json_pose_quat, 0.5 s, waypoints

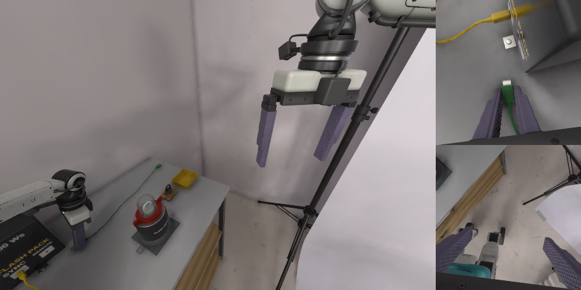R 387 -211 1210, 0 0 -100, 0 -100 0, 128. L 508 441 816, -20 19 -96, 68 73 0, 21. Base. Camera 159 -14 1391, 85 -13 -51, -16 -99 0
{"right": {"position": [0.387, -0.211, 1.210], "rotation": [0.000, -1.000, 0.000, 0.000], "gripper": 0.128}, "left": {"position": [0.508, 0.441, 0.816], "rotation": [0.131, -0.361, -0.922, -0.051], "gripper": 0.021}, "base": [0.000, 0.000, 0.000]}

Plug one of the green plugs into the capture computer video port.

{"left": {"position": [0.481, 0.409, 0.900], "rotation": [0.106, -0.548, -0.827, -0.070], "gripper": 0.000}}
